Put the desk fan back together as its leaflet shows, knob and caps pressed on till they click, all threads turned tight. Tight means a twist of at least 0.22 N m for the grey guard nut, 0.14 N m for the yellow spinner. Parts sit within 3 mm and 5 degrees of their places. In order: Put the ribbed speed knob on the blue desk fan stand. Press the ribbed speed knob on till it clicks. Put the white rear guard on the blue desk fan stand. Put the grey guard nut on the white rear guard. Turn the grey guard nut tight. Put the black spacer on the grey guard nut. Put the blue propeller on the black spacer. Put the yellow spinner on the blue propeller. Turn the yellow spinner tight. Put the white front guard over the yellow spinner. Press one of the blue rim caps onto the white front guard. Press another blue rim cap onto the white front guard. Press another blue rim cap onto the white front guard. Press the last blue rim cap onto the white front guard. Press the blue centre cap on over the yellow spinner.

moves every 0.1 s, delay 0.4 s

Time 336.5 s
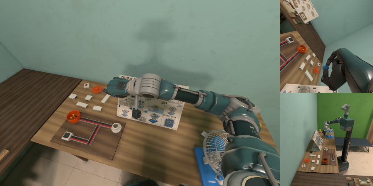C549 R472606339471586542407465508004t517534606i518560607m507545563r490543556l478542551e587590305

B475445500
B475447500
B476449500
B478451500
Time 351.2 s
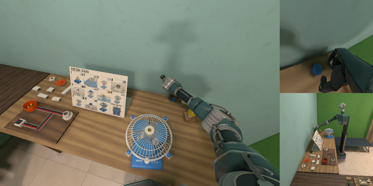C549 R568672387500600500592500539033t516514608i516579609m507544574r490540566l479539559e578605302

R500513499
R499508499
hold
hold
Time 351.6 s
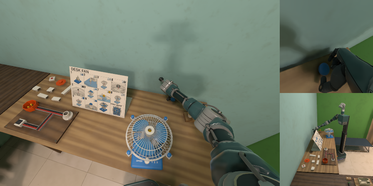C549 R567680389500600500592500539033t516514608i516579609m507544574r490540566l479539559e572607303

hold
hold
hold
hold
R500498499
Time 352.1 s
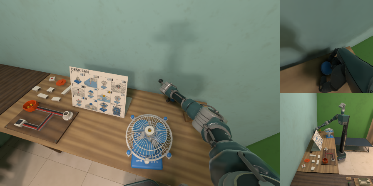C549 R567682389500600500592500539033t516514608i516579609m507544574r490540566l479539559e571607303

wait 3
Rt500501500i500499500
Rt500505499i500495499m500500499
Rt500502498i500498499m499500500
Rt500502499i500498499
Rt500508498i501492497m500500498r500500498l500500498
Rt500501500i500499500m500500501r500500501l500500501
Rr500500501
R499499499t500497500i499504501
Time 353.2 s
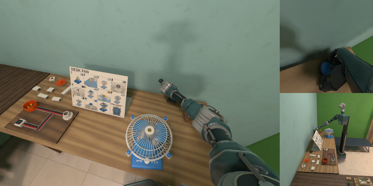C549 R567682389500600500592500539027t516518607i516576608m506544574r490540566l479539559e571607304

Rt501504499i501494499m500500499r500500499l500500499
Rt501510497i502488496m500500497r500500497l500500497
Rt501504500i501496500m501500500r501500500l501500500
Rt500502500i500498500m500500501r500500501
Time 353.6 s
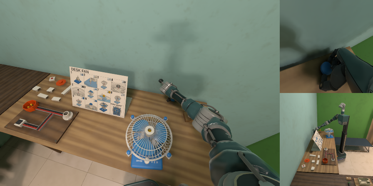C549 R567682390500600500592500539026t516519607i516575608m506544575r490540566l479539560e571607304

Rt500507498i501493498m500500498r500500499l500500499
Rt501513496i502487495r500500497l500500497
Rm500500497r500500497
Rt501515496i502485495m500500497r500500497l501501498
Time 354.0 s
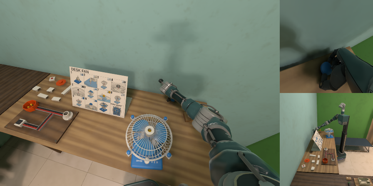C549 R567682390500600500592500539022t517521607i517572608m506544574r490540565l479539559e571607304

Ri502485494m500500497r500500497l501501498
Rm500500497l501501498
Rt501515495m500500497r500500497l500500498
hold
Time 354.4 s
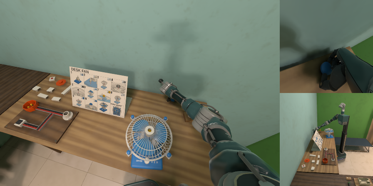C549 R567682390500600500592500539021t517522606i517571607m506544570r490540562l479540556e571607304

R499496499m500500497r500501497l500500498
R499490498
R500480494
R501472490502499500500m500501498r499501499l500501499
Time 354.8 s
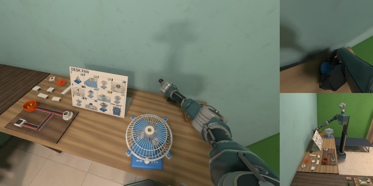C549 R567682390500600500592500539021t517522607i517571608m506544566r491540559l479540553e571607304

R500464484506492498500
R498460480510484497500
R495459476513477495500r500502499e552484470
R492461475516474494500e550479469
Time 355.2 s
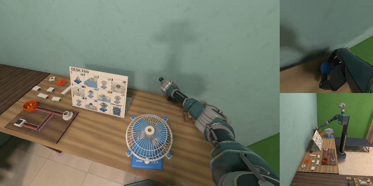C549 R567673387500600502591499541021t517522607i517571608m506545563r490541557l479541552e576606302

R489464474516472492500
R488466474514471490500
R487469474511469489500
R486471474507468489500
